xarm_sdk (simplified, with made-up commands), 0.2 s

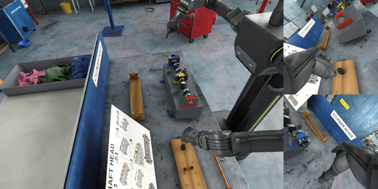R 453 -328 252, 0 0 -100, 96 27 0, 57, tips 13 -9 104, 13 85 105, 5 36 62, -8 34 55, -18 33 50. L 526 371 117, 2 -6 -100, -52 85 -6, 12, tips 13 -22 105, 13 -57 105, 5 -37 61, -8 -33 55, -18 -33 50. Base. Camera 710 674 773, 0 -68 -73, -99 9 -9
right.set_servo_cartesian([452.5, -328.4, 252.3, -180.0, 0.1, 105.5])
right.set_gripper_position(599)
right.move_thumb(13.0, -8.7, 103.9)
right.move_index(12.7, 84.9, 105.2)
right.move_middle(5.1, 36.5, 61.9)
right.move_ring(-8.4, 34.0, 55.2)
right.move_little(-17.8, 32.9, 50.1)
left.set_servo_cartesian([526.2, 371.0, 116.8, -176.7, -0.7, -148.9])
left.set_gripper_position(126)
left.move_thumb(12.9, -22.2, 104.9)
left.move_index(12.9, -56.5, 105.5)
left.move_middle(4.9, -36.8, 61.0)
left.move_ring(-8.3, -33.4, 54.9)
left.move_little(-18.3, -32.5, 50.0)
base.move(0.0, 0.0, 0.0)

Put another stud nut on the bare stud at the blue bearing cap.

right.set_servo_cartesian([452.5, -328.2, 252.3, -180.0, 0.0, 105.5])
right.move_thumb(13.1, -8.7, 104.0)
right.move_index(12.7, 86.4, 104.5)
right.move_middle(5.1, 36.5, 61.8)
right.move_little(-17.6, 32.9, 50.3)
left.set_servo_cartesian([552.3, 435.9, 82.1, -176.8, -0.2, -148.5])
left.move_thumb(13.0, -22.3, 105.0)
left.move_index(12.2, -56.4, 104.7)
left.move_middle(4.9, -37.0, 61.6)
left.move_ring(-8.4, -33.5, 54.2)
left.move_little(-18.0, -32.6, 49.4)
base.move(0.1, 0.1, 0.0)
